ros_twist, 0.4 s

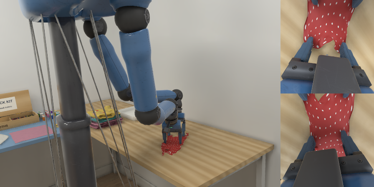R 409 96 816, 16 21 -96, 79 -61 0, 72. L 483 172 816, -18 -18 -97, -71 70 0, 74. Base. Camera -304 -1041 1368, 42 88 -20, 89 -44 -7

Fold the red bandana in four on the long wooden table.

right_twist: {linear: {x: 0.001, y: -0.002, z: 0.002}, angular: {x: 0.00, y: 0.00, z: -0.03}}
right_gripper: {position: 0.076}
left_twist: {linear: {x: 0.003, y: 0.003, z: 0.000}, angular: {x: 0.00, y: 0.00, z: 0.00}}
left_gripper: {position: 0.080}
cmd_vel: {linear: {x: 0.000, y: 0.000}, angular: {z: 0.000}}
